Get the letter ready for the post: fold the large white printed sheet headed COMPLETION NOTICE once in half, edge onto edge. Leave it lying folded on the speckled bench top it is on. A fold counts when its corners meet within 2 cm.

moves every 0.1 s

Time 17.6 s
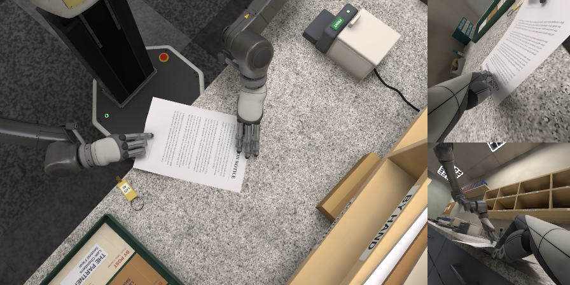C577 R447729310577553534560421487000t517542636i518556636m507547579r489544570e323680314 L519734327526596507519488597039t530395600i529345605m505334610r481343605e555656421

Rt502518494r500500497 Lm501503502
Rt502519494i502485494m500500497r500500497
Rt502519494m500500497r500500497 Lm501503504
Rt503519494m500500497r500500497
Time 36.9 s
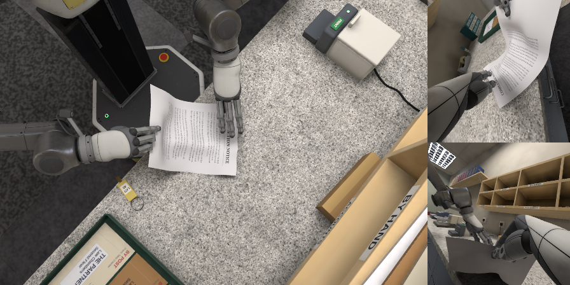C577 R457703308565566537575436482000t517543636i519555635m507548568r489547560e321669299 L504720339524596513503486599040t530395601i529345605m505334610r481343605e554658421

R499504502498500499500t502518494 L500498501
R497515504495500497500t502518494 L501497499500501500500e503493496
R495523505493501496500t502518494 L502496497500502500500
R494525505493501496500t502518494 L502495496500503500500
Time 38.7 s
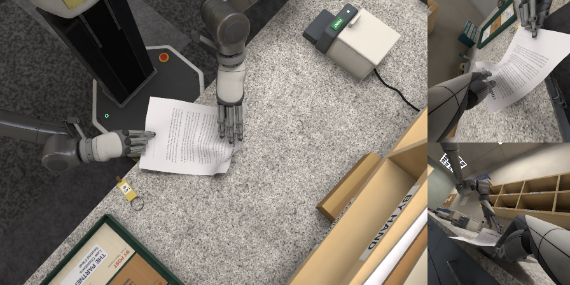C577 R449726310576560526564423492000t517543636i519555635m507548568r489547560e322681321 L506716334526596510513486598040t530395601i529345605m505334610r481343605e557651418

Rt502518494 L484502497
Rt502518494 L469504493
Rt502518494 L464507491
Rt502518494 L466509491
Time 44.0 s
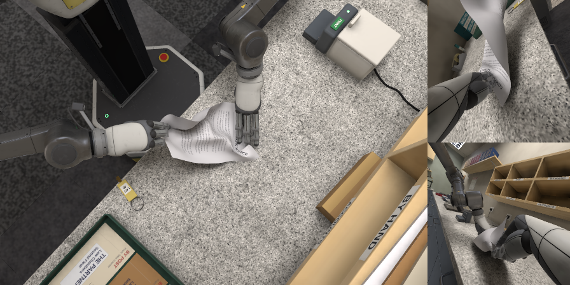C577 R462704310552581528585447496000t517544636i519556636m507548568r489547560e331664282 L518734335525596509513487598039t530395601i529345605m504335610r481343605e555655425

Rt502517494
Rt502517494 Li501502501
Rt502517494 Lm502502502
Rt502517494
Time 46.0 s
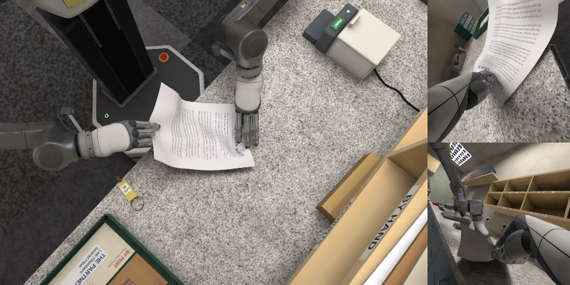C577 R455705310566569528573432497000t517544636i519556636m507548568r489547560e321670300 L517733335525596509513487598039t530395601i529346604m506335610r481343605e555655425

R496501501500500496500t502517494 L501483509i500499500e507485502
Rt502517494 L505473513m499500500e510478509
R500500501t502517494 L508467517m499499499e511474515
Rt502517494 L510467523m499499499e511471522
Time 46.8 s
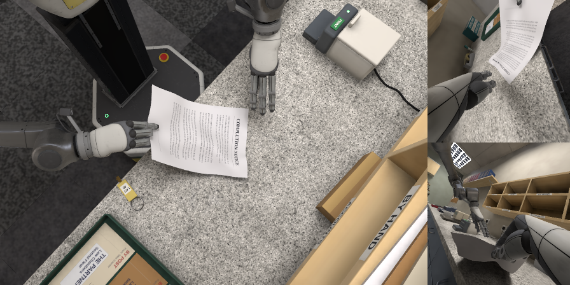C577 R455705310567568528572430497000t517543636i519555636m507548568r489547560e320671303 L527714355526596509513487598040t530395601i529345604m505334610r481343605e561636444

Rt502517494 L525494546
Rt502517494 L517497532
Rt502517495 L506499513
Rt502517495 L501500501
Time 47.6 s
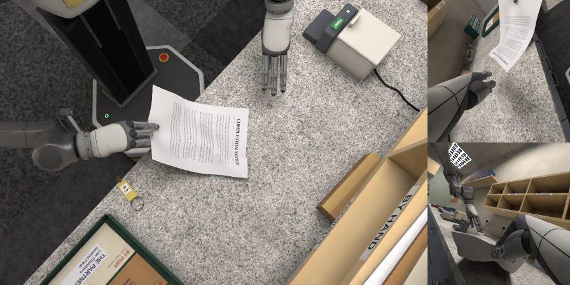C577 R455705310567568528572430497000t517543636i519556636m507548568r489547560e320671303 L533713366526596510513486598040t530395601i529345604m505334610r481343605e559628459

Rt502517494 L495502498e502501492
Rt502517494 L481510486500499500500
Rt502517494 L468519474
Rt502517494 L463523471500498500500
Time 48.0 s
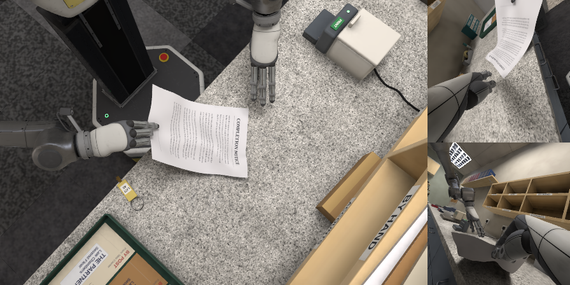C577 R455705310567568528572430497000t517543636i519555636m507548568r489547560e320671303 L525718358525596511512486598040t530395601i529345604m505334610r481343605e560636451

Rt502517494 L468521474
Rt502517495 L476519481499498500500
Rt502517495 L484519488
Rt502517494 L490518492
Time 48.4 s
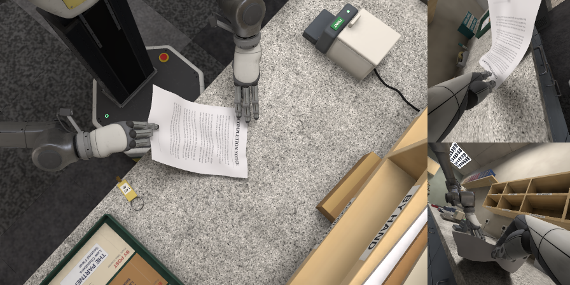C577 R455705310567568528572430497000t517544636i519556636m507548568r489547560e320671303 L516727351525596511509486599040t530395601i529345604m505334610r481343605e557651439

Rt502517494 L494517494500500500500e495513489
Rt502517494 L497516495e496510492
Rt502517494 L499513497e496508495
Rt502517494 L499507499e498504498
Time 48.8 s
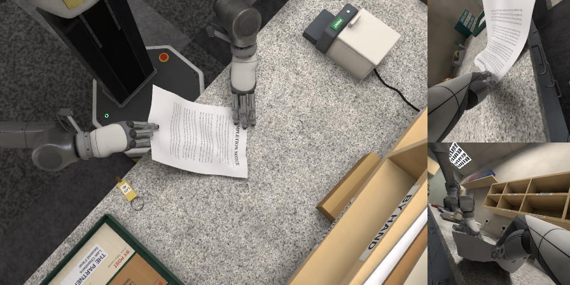C577 R455705310567568528572430497000t517543636i519555636m507548568r489547560e320671303 L515733348525596511509486599040t530395601i529345604m504334610r481343605e555656436

R501497501500500501500t502517494 L500502501
R508491499501501507500t502517494
R515486497502501512500t502517494 Lm501501501
R519484495502501514500t502517494
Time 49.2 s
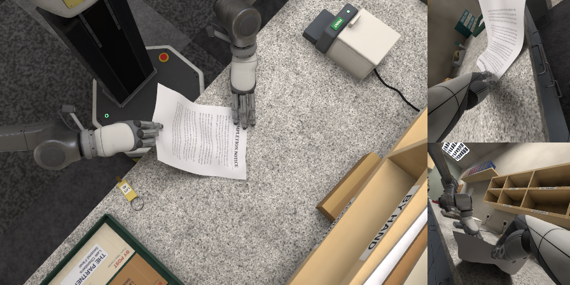C577 R459702309559575529579439495000t517543636i519556636m507548568r489547560e323667294 L515733348525596511509486599040t530395601i529345604m504334609r481343605e555656436

R519484496502501515500t502517495
R518484497502501515500t502517495
R518484498502501516500t502517494 Lm501501502
R519485498502501517500t502516494
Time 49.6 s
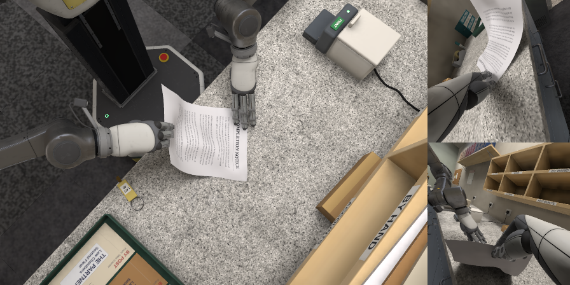C577 R466696308541586531591459492000t517545636i519557636m507548568r489547560e338654270 L515733348525596511509487599040t530395601i529345604m504333609r481343605e555656436

R519486498502500518500t502516494 Lm501502502
R520488498501500518500t502516495e556459456
R520488499501500518500t502516495e558456461
R520488499501499518500t502516495e561454468
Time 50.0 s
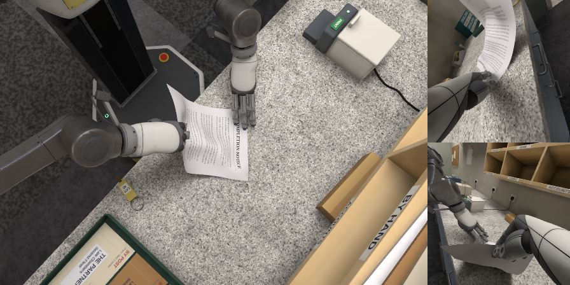C577 R474693307518593533598484491000t518545635i519557636m507548568r489547560e360638252 L515733348525596511509487599040t530395601i529345604m505334609r481343605e555656436

R519488500501499516500t502516495e553460476 Lm501502502
R512491501500500510500t502515495
Rt502515495
R499498501t502515495
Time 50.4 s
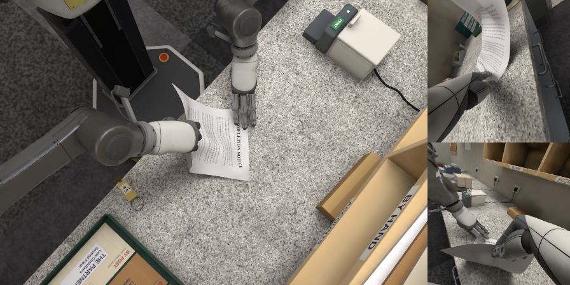C577 R477690307506594534600497491000t518545635i519558636m507548568r489547560e375627246 L515733348525596511509487599040t530395601i529345604m505334609r481343605e555656436

Rt502515495 Lm501502503
Rt502515495 L499500500
Rt502515495 Lm501502502
R501499501t502515495
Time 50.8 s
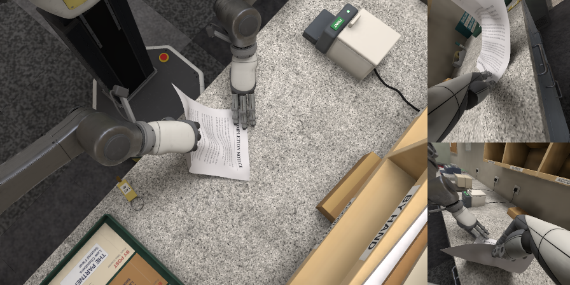C577 R477690307506594534600496491000t518546635i519558636m507548568r489547560e375627246 L515733348525596510509487599040t530395601i529345604m505335610r481343605e555656436

R501499501t502515495
Rt502515495 Lm500502502
Rt502515495
Rt502515495
Rt502515495
R506498500501500505500t502515495
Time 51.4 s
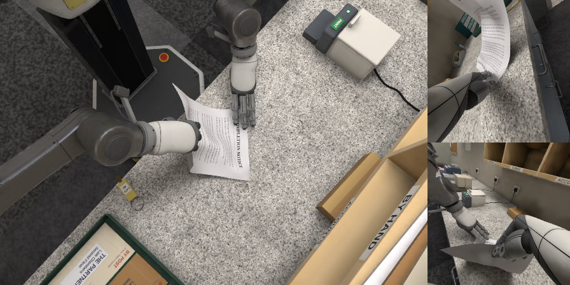C577 R477690307506594534600497491000t518545635i519558636m507548568r489547560e375627246 L515733348525596511509487599040t530395601i529345604m505335610r481343605e555656436

R516496499502500512500t502515495
R523495499502500517500t502515495
R525495499501500519500t502515495
R523496499501500520500t502515495 Lm500501502
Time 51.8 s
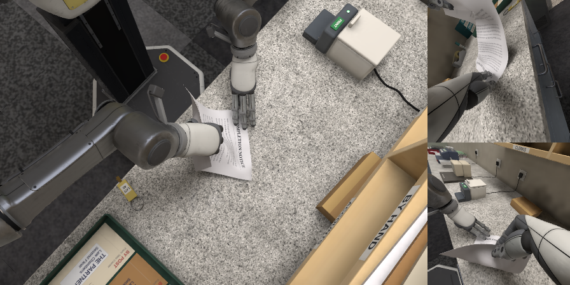C577 R486689306483592536597521491000t518546635i519558636m507548568r489547560e393618243 L515733348525596510509487599040t530395601i529345604m505335610r481343605e555656436

R521497499501499520500t502515495 Lm500501502
R520498499501500519500t502515495
R520500498501500519500t502515495e552481510 Le501498498
R520503498501500519500t502515495
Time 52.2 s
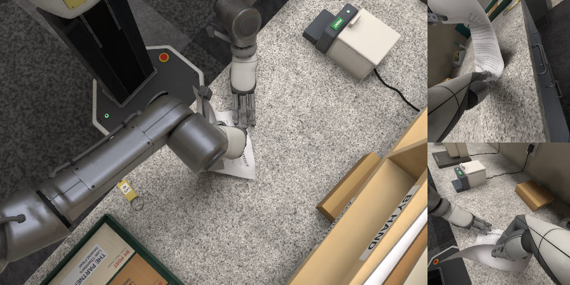C577 R494689305458582538587548492000t518546635i519558636m507548568r489547560e415608245 L515733348525596511509487599040t530395601i529345604m504334610r481343605e555656436

R520504499501500519500t502515495
R519506500501500519500t502515495
R518507499501500519500t502515495
R517509499501500518500t502515495 Lm501503503
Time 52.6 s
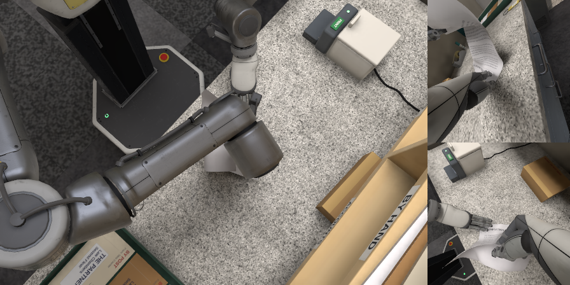C577 R501691304437566540570571494000t518546635i519558636m507548568r489547560e435608252 L515733348525596511509487599040t530395601i529345604m504334610r481343605e555656436

R517512499501500518500t502515495
R516515499501500518500t502514495
R514518499502500519500t502514495
R510514500501500514500t502514495
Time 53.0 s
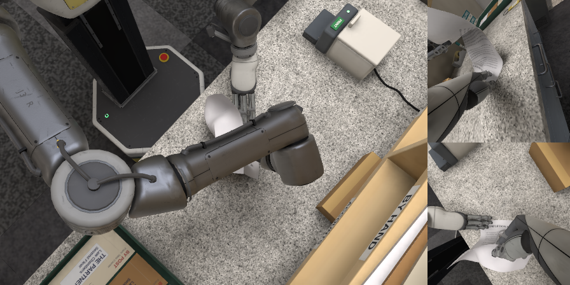C577 R508697304422546542549587496000t518546635i519558636m507548568r489547560e452616263 L515733348525596510509487599040t530395601i529345604m504334610r481343605e555656436

R504507501t502514495
Rt502514495 Lm501503503
Rt502514495
R498499499500500500500t502514495
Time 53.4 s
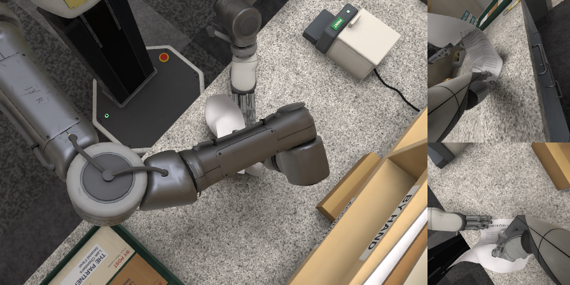C577 R508698304421544542547588496000t518546635i519558636m507548568r489547560e456618266 L515733348525596510509487599039t530395601i529345604m504335610r481343605e555656436

Rt502514495
Rt502514495 Lm502502502
Rt502514495
Rt502514495 Lm502501502
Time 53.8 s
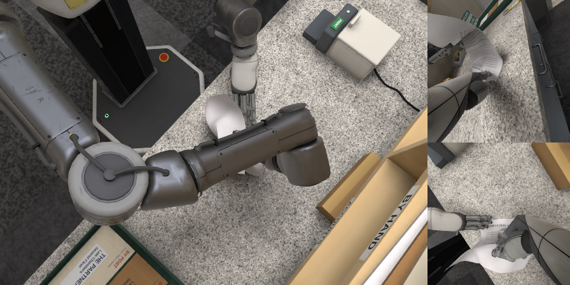C577 R508698304420544542547588496000t518546635i519558636m507548568r489547560e456618266 L515733348525596510509487599039t530395601i529345604m505335610r481343605e555656436

R498499500t502514495
Rt502514495 Lm501502503
Rt502514495
R497497500499500498500t502514495
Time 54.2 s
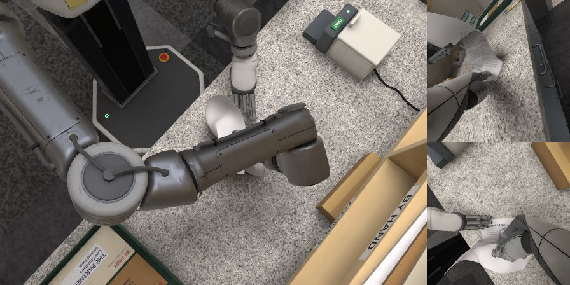C577 R508698304421544542547588496000t518546635i519558636m507548568r489547560e456618266 L515733348525596510509487599040t530395601i529345604m505334610r481343605e555656436

R490492501498501491500t502514495e484484486 Lm501502502
R484487501496501485500t502514495e470476476
R480485501495502483500t502515495 Lm500502502
R479487501496503483500t502515495
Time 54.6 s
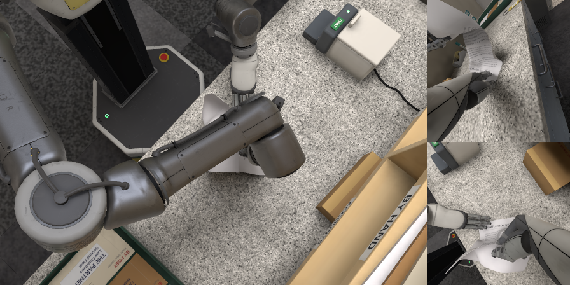C577 R503694304432562540564576489000t518546635i519558636m507548568r489547560e445610258 L515733348525596510509487599040t530395601i529345604m505334610r481343605e555657436

R479490502496503483500t502515495
R478493502496502483500t502515495
R477495502497502483500t502515495
R476497502497503483500t502515495
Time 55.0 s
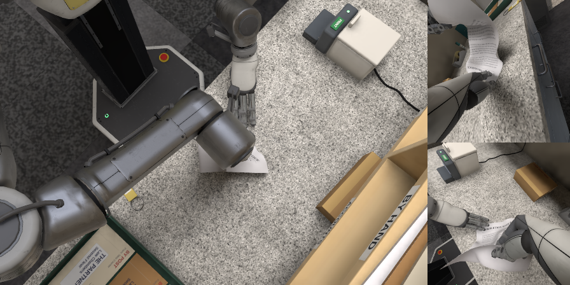C577 R495692305452579538580557483000t517545636i519557636m507548568r489547560e428604249 L515733348525596510509487599040t530395601i529345604m505335610r481343605e555656436

R475498503497504483500t502516495
R476498504498503483500t502516495
R476500503498502485500t502516494
R477504503498502488500t502516494 L500498501
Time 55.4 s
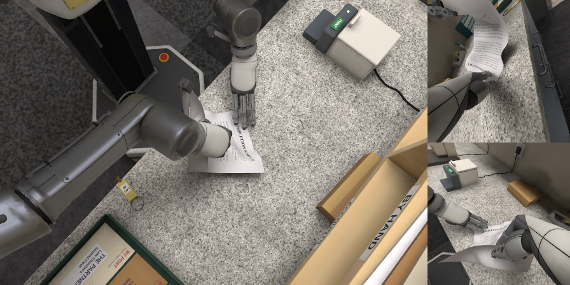C577 R486692306473589536591536478000t517544636i519556636m507548568r489547560e409608244 L515733348525596510509487599040t530395601i529345604m505335610r481343605e555656436

R477510503499502490500t502516494 L501492503
R479515502499502491500t502517494 L503485505m500501501
R481518502499502491500t502517494 L506480507m499499499
R486519502499502493500t502517495e479524502 L510479510m499498498
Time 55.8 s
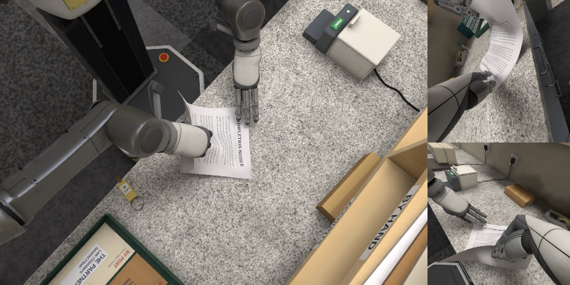C577 R478698307486593535594523475000t517544636i519556636m507548568r489547560e394619243 L517727350525596511509486599039t530395601i529345604m505335611r481343605e556652438

R492518501499501498500t502517495 L515476512
R497517501500500503500t502517494 L517478512
R500518501501500506500t502517494 L512488507
R501518501501500506500t502516494 L504496502
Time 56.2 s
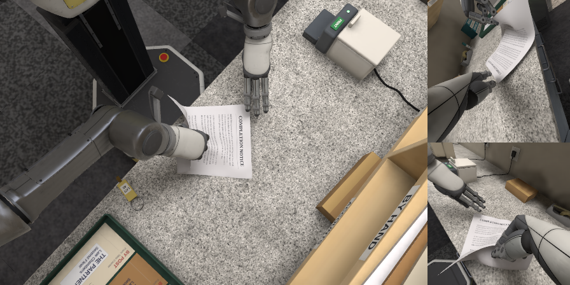C577 R477706307482592536593528475000t517544636i519556636m507548568r489547560e394623243 L522720354525596511509486599040t530395601i529345604m504334610r481343605e559643444

R500518501500500506500t502517494
R499515500500500506500t502517494
R499508501t502517494
R500502501t502517494
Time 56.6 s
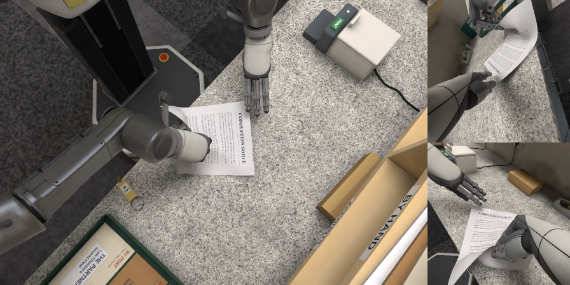C577 R477711307476590536591534475000t517544636i519556636m507548568r489547560e399625244 L522720354525596511509486599040t530395601i529345604m504334610r481343605e559643444

Rt502516494
Rt502516494 L499499501
R499499500t502517495
Rt502517495
R498499500t502517495
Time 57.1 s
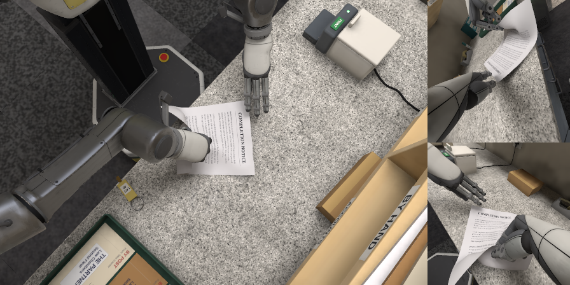C577 R477711307477590536591534475000t517544636i519556636m507548568r489547560e399626244 L522720354525596511509486599040t530395601i529345604m504334610r481343605e559643444

R498499500t502516494
Rt502516494
Rt502516494
Rt502516494
Rt502517494
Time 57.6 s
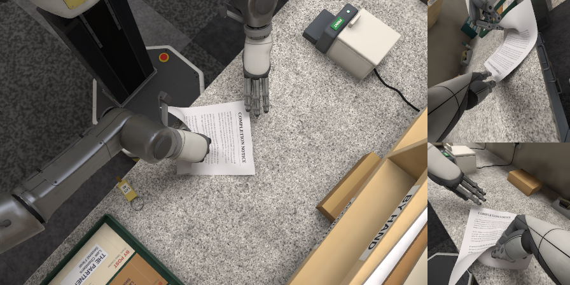C577 R476711306477590536591534475000t517544636i519556636m507548568r489547560e398625244 L522720354525596511509486599040t530395601i529345604m504334610r481343605e559643444

R495497501499499494500t502517495 L502496506
R489494503499498487500t502517495 L506491515
R484493504499498482500t502517494 L508488521
R482494504499497480500t502516494 L508487522
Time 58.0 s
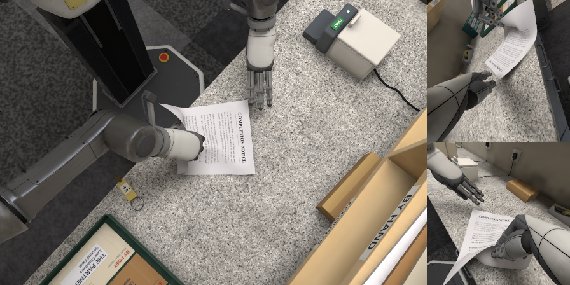C577 R474709307490593534595519476000t517544636i519556636m507548568r489547560e387630245 L525717359525596511509486599040t530395601i529345604m504334610r481343605e559639450

R482496503499497480500t502517494 L509487521e501478522
R483498503499497481500t502517494 L509488521e500477520
R483500504499497481500t502517495 L507492515
R482502505498497480500t502517495
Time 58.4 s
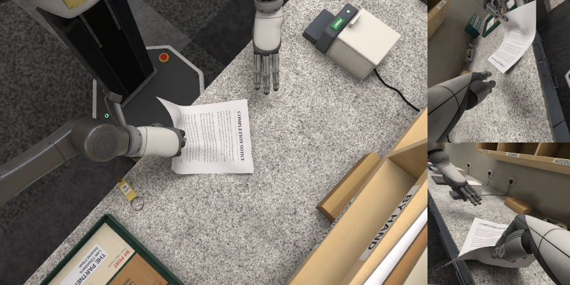C577 R468708308514593533598492481000t517543636i519555635m507548568r489547560e365638250 L528713367525596511509487599040t530395601i529345604m504334610r481343605e558631459

R482504505498497480500t502517494
R481505504498497480500t502517494 L499499500
R481507505498497480500t502517494
R482509506498497480500t502518494
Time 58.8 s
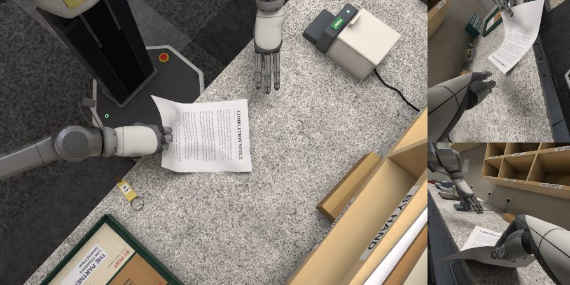C577 R462709309539587531592464486000t517543636i519554635m507548568r489547560e342652266 L528713367525596511509486599040t530395601i529345604m504334610r481343605e559631459

R482511506497498481500t502518494
R480514504497498482500t502518494
R479519504497498481500t502518494e472559616
R479524504497499481500t502518494e490550611
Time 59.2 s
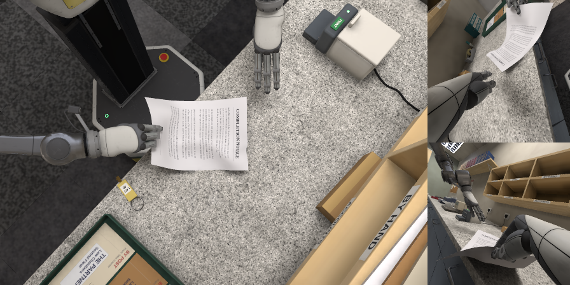C577 R455714311559575530580440492000t517543636i519554635m507548568r489547560e323676306 L528713367525596511509486599040t530395601i529345604m504334610r481343605e559631459

R481525504497500484500t502518494e503536588 L500500501
R486523503498500487500t502518494e509523557
R490521502499500490500t502518494
R493520502499500492500t502518494
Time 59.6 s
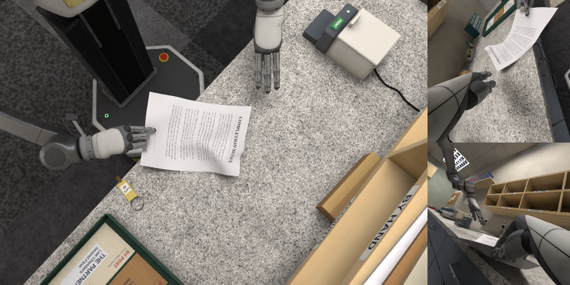C577 R450724312573562528566425494000t517543636i519554635m507548568r489547560e325687334 L528713367525596511509486599040t530395601i529345604m504334610r481343605e559631459

R495514502499500495500t502518494
Rt502518494
Rt502518494
Rt502518494
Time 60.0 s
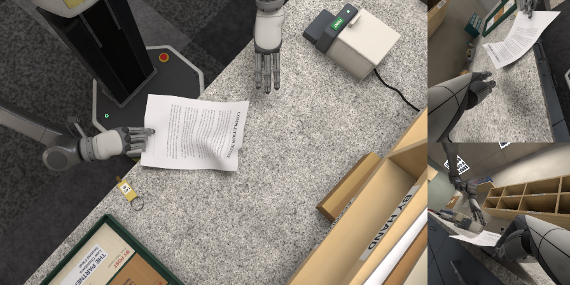C577 R449727313576559527562422494000t517543636i519554635m507548568r489547560e327689338 L528713367525596511509486599040t530395601i529345604m504334610r481343605e559631459

R499500500t502518494
Rt502518494
Rt502518494
Rt502518494
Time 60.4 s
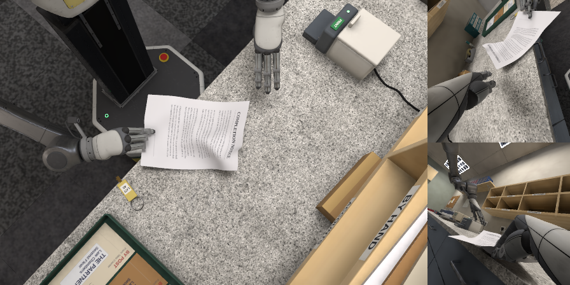C577 R449727313576559527563422494000t517543636i519554635m507548568r489547560e327689337 L528713367525596511509486599040t530395601i529345604m504334610r481343605e559631459

Rt502518494
Rt502518494
Rt502518494
Rt502518494
Rt502518494
Rt502515495i501490496m500500501r500499501
Rt500504497i499500499m500499505r500498505
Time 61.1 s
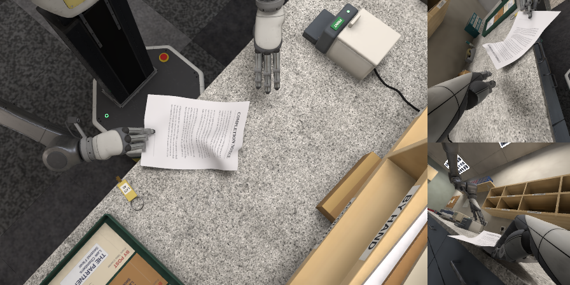C577 R449727313576559527563422494000t517542636i519554635m507548569r489546561e327689337 L528713367525596511509486599040t530395601i529345604m504334610r481343605e559631459

Rt499493498i498511500m500499509r500498507
Rt499491498i498514500m500501508r500497508
Rt499490499i498513500m500500502r500499506
Rt499495500i499506500m500500502
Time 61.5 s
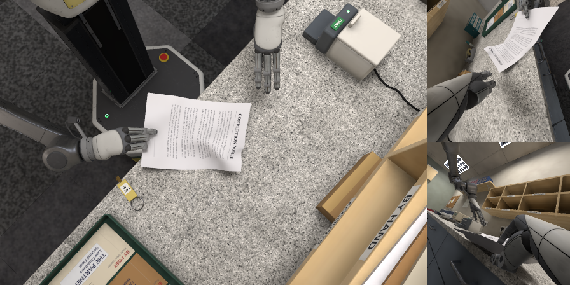C577 R449727313576559527563422494009t516533634i517568635m507548577r489544570e327689337 L528713367525596511509486599040t530395601i529345604m504334610r481343605e559631459

Rm500500502r500500502
hold
R499503502501499499500m500500502
R499510503502497498500
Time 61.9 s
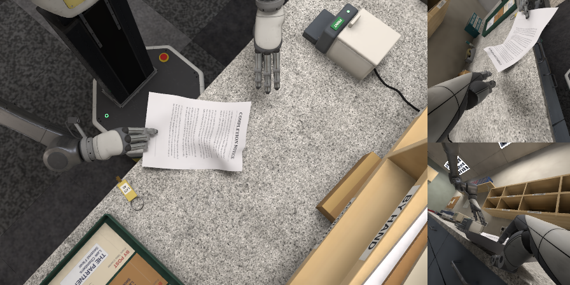C577 R449728313576558529562422494010t516532634i517569635m507548580r489543571e327689337 L528713367525596511509486599040t530395601i529345604m504334610r481343605e559631459

R500511506502496498500m500499501
R501507510502496499500
R502502513502497500500
R501500514502497500500
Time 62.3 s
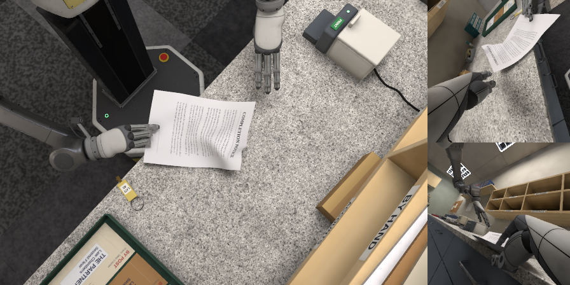C577 R449731318575556535561421495010t516532634i517569635m507547580r489543571e329691337 L528713367525596511509486599040t530395601i529345604m504334610r481343605e559631459

R501497513502497500500
R500494510502498500500
R500494506
hold
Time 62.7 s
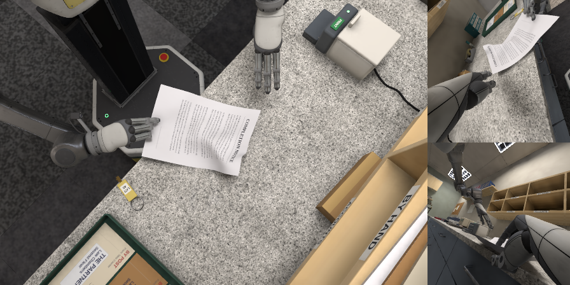C577 R450729321574556537562421495009t516532634i517569635m507547580r489543571e329690337 L528713367525596511509486599040t530395601i529345604m504334610r481343605e559631459

R499499501500499500500
hold
hold
hold
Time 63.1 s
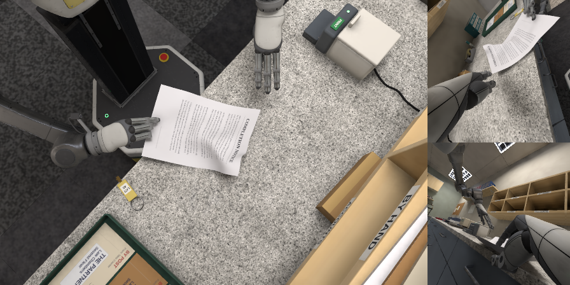C577 R450729321574556538562421495009t516532634i517569635m507547580r489543571e329690336 L528713367525596511509486599040t530395601i529345604m504334610r481343605e559631459

hold
hold
hold
R499498501501501499500t500497500i500502500
R498496502502503499500t499494500i499506500
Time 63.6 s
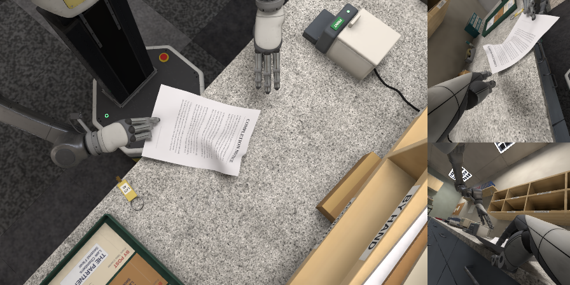C577 R450729321574555538561421494010t515532634i517569635m507547580r489543571e329690337 L528713367525596511509486599040t530395601i529345604m504334610r481343605e559631459

R497496502502504499500t498491500i499509500
R497496502502503500500
R497496502503503500500
R498496503502503500500
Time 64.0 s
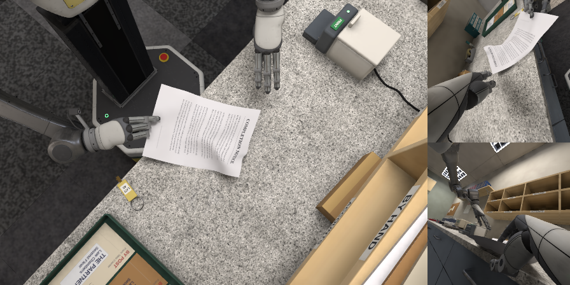C577 R449727322576554536561421489023t514523634i516578635m507547580r489543571e327690341 L528713367525596511509486599040t530395601i529345604m504334610r481343605e559631459

R501496508499504500500
R505497513497505500500
R507498515497505500500
R509498512497504500500
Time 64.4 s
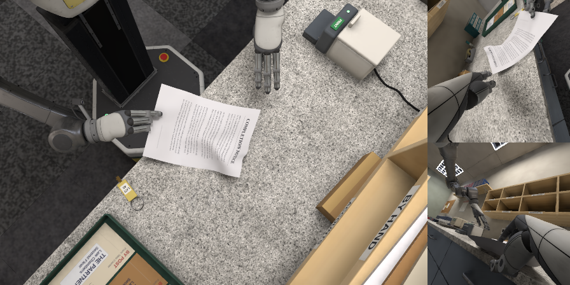C577 R451726326578554530560421487024t514523634i516578635m507547580r489543571e328690348 L528713367525596511509486599040t530395601i529345604m504334610r481343605e559631459

R511499508498503501500
R512499504498502500500
R508499501
hold
